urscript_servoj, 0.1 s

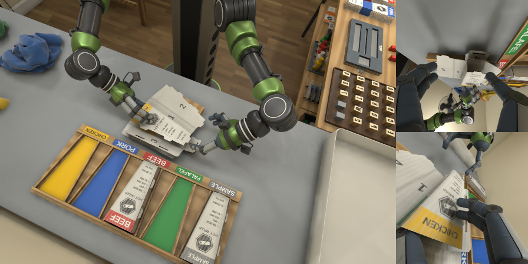R joints -32 32 41 45 -75 -46, 521 274 83, 7 96 -28, 59 19 79, 34, tips 0 -54 145, 12 -1 140, -12 -5 137. L joints 50 14 80 52 -90 150, 453 445 91, -1 -64 -77, 100 4 -4, 90, tips 0 54 146, 12 -53 147, -12 -54 147. Torso joints 692. Base. Camera 722 564 676, -40 -21 -89, -59 80 7
servoj([-0.5646, 0.5622, 0.7205, 0.7929, -1.3066, -0.8032]) # right
rq_move(186) # right
set_thumb([0.000, -0.054, 0.145]) # right
set_index([0.012, -0.001, 0.140]) # right
set_middle([-0.012, -0.005, 0.137]) # right
servoj([0.8779, 0.2487, 1.3920, 0.9089, -1.5643, 2.6108]) # left
rq_move(73) # left
set_thumb([0.000, 0.054, 0.146]) # left
set_index([0.012, -0.053, 0.147]) # left
set_middle([-0.012, -0.054, 0.147]) # left
set_torso([0.692])
set_base([0.000, 0.000, 0.0000])

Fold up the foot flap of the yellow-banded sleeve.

servoj([-0.5668, 0.5552, 0.7318, 0.7786, -1.2988, -0.8112]) # right
rq_move(178) # right
set_thumb([0.000, -0.059, 0.145]) # right
set_index([0.012, 0.000, 0.140]) # right
servoj([0.9476, 0.3695, 1.1381, 0.9718, -1.6279, 2.6247]) # left
rq_move(74) # left
set_middle([-0.012, -0.053, 0.147]) # left
